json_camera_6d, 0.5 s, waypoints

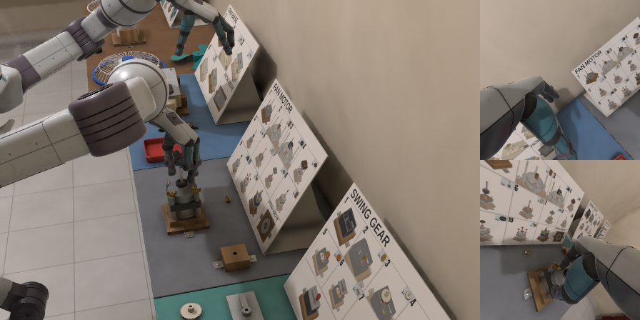R -155 31 1600, -6 93 36, 80 26 -54, 23, tips 21 30 153, 22 92 155, 9 54 93. L -104 -318 1775, 2 84 54, -100 5 -3, 119, tips 22 14 152, 30 -130 154, 6 -130 154. Camera 1004, -2 -84 -54
{"right": {"position": [-0.155, 0.031, 1.600], "rotation": [0.594, -0.262, 0.760, 0.802, 0.258, -0.538], "gripper": 0.023, "thumb": [0.021, 0.030, 0.153], "index": [0.022, 0.092, 0.155], "middle": [0.009, 0.054, 0.093]}, "left": {"position": [-0.104, -0.318, 1.775], "rotation": [0.054, 0.535, -0.843, -0.998, 0.046, -0.034], "gripper": 0.119, "thumb": [0.022, 0.014, 0.152], "index": [0.030, -0.130, 0.154], "middle": [0.006, -0.130, 0.154]}}

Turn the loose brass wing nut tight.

{"right": {"position": [-0.155, 0.019, 1.621], "rotation": [0.595, -0.257, 0.762, 0.802, 0.260, -0.538], "gripper": 0.020, "thumb": [0.021, 0.031, 0.153], "index": [0.022, 0.084, 0.154], "middle": [0.009, 0.054, 0.093]}, "left": {"position": [-0.104, -0.318, 1.776], "rotation": [0.055, 0.535, -0.843, -0.998, 0.047, -0.035], "gripper": 0.119, "thumb": [0.022, 0.014, 0.152], "index": [0.030, -0.130, 0.154], "middle": [0.006, -0.130, 0.154]}}
